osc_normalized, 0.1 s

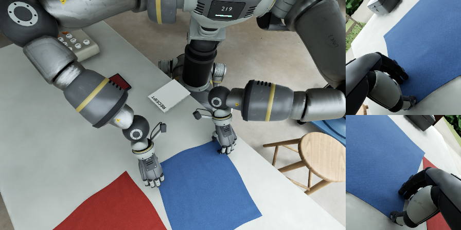R 625 -172 12, 0 0 -100, 89 45 0, 31, tips 12 17 104, 18 61 105, 3 61 105, -10 61 102, -23 64 92. L 516 48 13, 0 0 -100, -89 -45 0, 30, tips 12 -18 104, 18 -61 105, 4 -61 105, -10 -62 102, -23 -63 92. Camera 731 -136 595, -50 2 -87, -4 100 4

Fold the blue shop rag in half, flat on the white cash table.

[0.016, 0.003, -0.001, 0.000, 0.000, 0.000, 0.39, 0.000, 0.019, 0.000, 0.000, -0.019, 0.000, 0.000, -0.019, 0.000, 0.000, -0.019, 0.000, 0.000, -0.024, 0.000, 0.010, 0.006, 0.000, 0.000, 0.000, 0.000, 0.40, -0.006, -0.025, 0.000, 0.000, 0.019, 0.000, 0.000, 0.018, 0.000, 0.000, 0.019, 0.000, 0.000, 0.024, 0.000]
